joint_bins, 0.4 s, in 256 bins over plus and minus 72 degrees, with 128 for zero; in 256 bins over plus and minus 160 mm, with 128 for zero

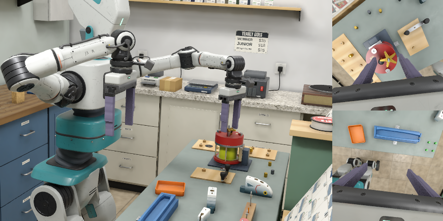R joints -23 109 54 118 121 -106 45, 320 -340 271, 0 0 -100, 0 -100 0, 128. L joints 105 34 -99 75 -78 93 -162, 551 221 163, 0 0 -100, -37 -93 0, 71. Torso joints 370. Base. Camera 877 -1585 654, -31 92 -23, 94 33 5

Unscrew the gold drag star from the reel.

128 128 128 128 128 128 128 255 128 128 128 128 128 128 127 87 128 128 128 128
